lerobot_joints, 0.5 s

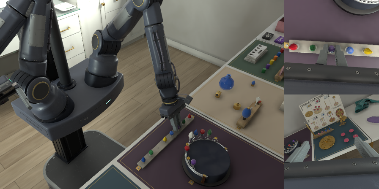R joints 87 -44 -24 149 60 78 72, 202 -353 300, 92 -19 -36, -29 -92 -27, 110. L joints -20 45 -16 111 -55 11 53, 506 134 29, 36 -4 -93, -11 -99 0, 17. Torso joints 485. Base. Camera 804 -520 809, -45 61 -65, 80 60 0
{"right_j1.pos": 87.2, "right_j2.pos": -44.0, "right_j3.pos": -24.3, "right_j4.pos": 148.7, "right_j5.pos": 59.8, "right_j6.pos": 78.1, "right_j7.pos": 72.1, "right_grip.pos": 100, "left_j1.pos": -19.9, "left_j2.pos": 44.8, "left_j3.pos": -15.7, "left_j4.pos": 111.1, "left_j5.pos": -55.0, "left_j6.pos": 11.1, "left_j7.pos": 53.2, "left_grip.pos": 15, "t1.pos": 484.7, "forward.pos": 0.0, "left.pos": 0.0, "turn_left.pos": 0.0}

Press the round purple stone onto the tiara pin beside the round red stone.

{"right_j1.pos": 87.1, "right_j2.pos": -43.9, "right_j3.pos": -24.2, "right_j4.pos": 148.7, "right_j5.pos": 59.8, "right_j6.pos": 78.1, "right_j7.pos": 72.0, "right_grip.pos": 100, "left_j1.pos": -11.6, "left_j2.pos": 35.6, "left_j3.pos": -1.2, "left_j4.pos": 107.0, "left_j5.pos": -48.1, "left_j6.pos": 26.5, "left_j7.pos": 42.0, "left_grip.pos": 0, "t1.pos": 484.9, "forward.pos": 0.0, "left.pos": -0.1, "turn_left.pos": 0.0}
